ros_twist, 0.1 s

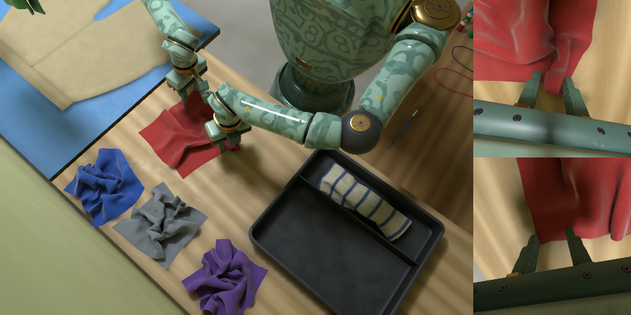R 467 -184 25, 0 2 -100, 100 -1 -1, 41. L 516 4 14, 0 1 -100, -91 43 1, 34. Base. Camera 856 304 933, -32 -26 -91, -65 76 1

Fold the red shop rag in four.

right_twist: {linear: {x: 0.000, y: 0.000, z: 0.000}, angular: {x: 0.00, y: 0.00, z: 0.00}}
right_gripper: {position: 0.041}
left_twist: {linear: {x: -0.007, y: 0.002, z: -0.009}, angular: {x: 0.00, y: 0.00, z: -0.04}}
left_gripper: {position: 0.043}
cmd_vel: {linear: {x: 0.000, y: 0.000}, angular: {z: 0.00}}
